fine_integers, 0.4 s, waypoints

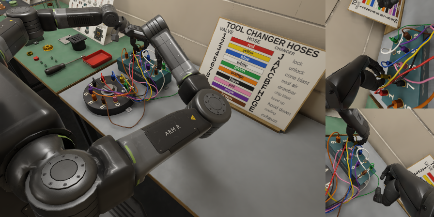R 555 34 161, 0 0 -100, 95 32 -1, 14, tips 17 26 107, 17 68 108, 6 44 75, -10 40 66, -21 39 59. L 641 245 113, 25 15 -96, -69 72 -6, 7, tips 15 -32 124, 24 -56 126, 6 -53 126, -10 -42 56, -22 -42 51. Base. Camera 17 -406 645, 53 43 -73, 64 -77 0
55454,3446,16133,-18323,-25510,102,1448,1696,2628,10664,1734,6764,10760,642,4388,7461,-996,4020,6577,-2142,3883,5933,64116,24500,11325,-10696,26406,704,738,1501,-3203,12423,2443,-5589,12587,635,-5295,12570,-998,-4199,5620,-2177,-4157,5084,0,0,0

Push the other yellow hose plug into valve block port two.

55446,3467,16134,-18327,-25512,104,1455,1698,2611,10670,1665,6750,10773,642,4391,7473,-998,4022,6585,-2114,3886,5941,64062,24544,10761,-10688,26397,692,0,1599,-4588,12020,2278,-4916,12357,536,-4502,12176,-1010,-4219,5608,-2122,-4117,5108,1,-4,-1
